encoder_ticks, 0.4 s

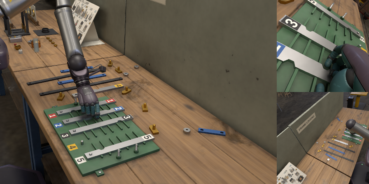R joints 4 68 -36 105 81 -6 0, 414 -345 11, 8 -6 -100, -9 -99 5, 23, tips 16 20 106, 16 73 108, 6 43 74, -10 40 66, -21 39 59. Torso joints 770. Base. Camera -24 -1387 702, 47 76 -45, 86 -51 5
2088,2817,1642,3244,2972,1980,2044,23,16,20,106,16,73,108,6,43,74,-10,40,66,-21,39,59,770,0,0,2048

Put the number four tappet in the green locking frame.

2114,2733,1693,3270,3129,1924,1830,23,16,20,107,16,74,107,6,44,74,-10,40,65,-21,39,59,770,0,0,2048
